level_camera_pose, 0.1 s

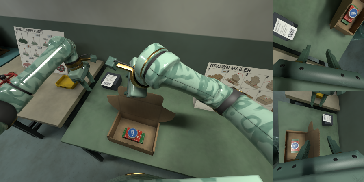R -32 315 298, -36 78 51, 6 -52 85, 56. L -238 435 411, 21 98 0, -3 0 -100, 50. Base. Camera 671, 0 76 65, 100 0 0
R492579325464578551506448585056 L441609353521598500497500400050 B500500500

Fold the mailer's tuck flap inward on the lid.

L441609353520598500497500400050 B499501498
